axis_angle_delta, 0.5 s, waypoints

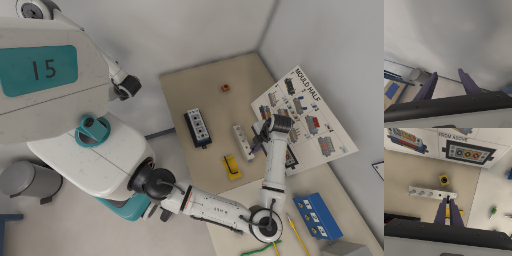R 407 -463 986, 1 0 -100, -64 -77 0, 11. L 274 227 1066, 1 73 -69, 96 -21 -20, 67. Base. Camera 34 -355 1780, 36 21 -91, 52 -85 1

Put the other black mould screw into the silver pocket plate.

right position: 1.0 9.1 4.3; rotation: -0.01 0.02 1.00 7.8; gripper: 0.0
left position: 0.0 0.0 0.0; rotation: 0.27 0.13 -0.95 0.3
base: 0.0 0.0 0.0
